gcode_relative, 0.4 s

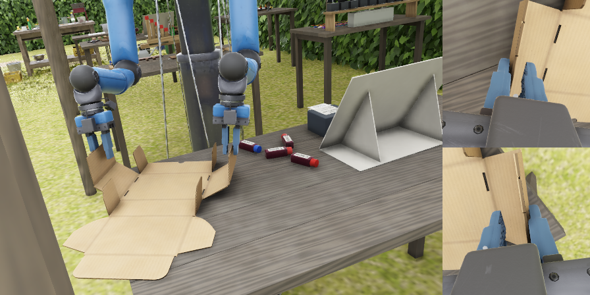R 495 -192 111, 17 10 -98, -1 -99 -10, 30. L 499 183 112, 17 -11 -98, -1 -99 11, 17. Base. Camera 1475 332 536, -91 -16 -39, -13 99 -11

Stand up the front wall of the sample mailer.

T2 G91 G1 X0.0 Y0.0 Z0.0 A0.0 B0.0 C0.0 S29.6
